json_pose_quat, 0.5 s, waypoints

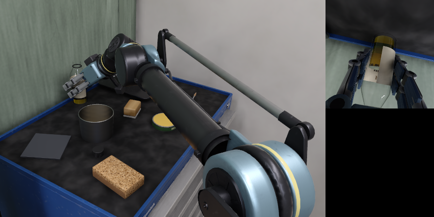R 1150 -526 59, 76 -1 -65, 1 100 0, 48. Camera 510 121 515, 38 -77 -51, -88 -48 6
{"arm": {"position": [1.150, -0.526, 0.059], "rotation": [0.421, 0.004, 0.907, -0.003], "gripper": 0.048}}

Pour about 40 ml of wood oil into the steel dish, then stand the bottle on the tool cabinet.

{"arm": {"position": [1.149, -0.530, 0.077], "rotation": [0.412, 0.035, 0.910, 0.013], "gripper": 0.036}}
